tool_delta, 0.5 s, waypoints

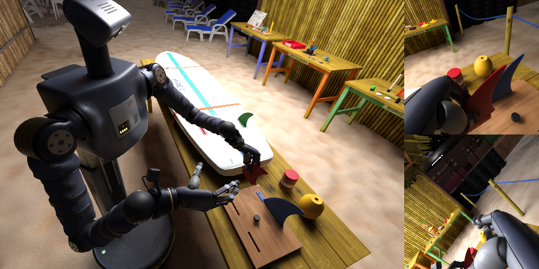R 82 442 355, 53 10 85, 85 1 -53, 96, tips 15 -12 123, 21 106 124, 4 106 125, -13 107 122, -28 104 102. L 280 666 572, 14 89 -43, -97 4 -22, 2, tips 16 -40 124, 21 -57 125, 4 -55 125, -12 -51 121, -28 -53 110. Base. Camera 895, 6 64 77, 100 -9 0

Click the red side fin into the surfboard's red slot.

R500500500 L327509411495496498499t500486495i499509497m500503498r501502499l500500500 B500500500
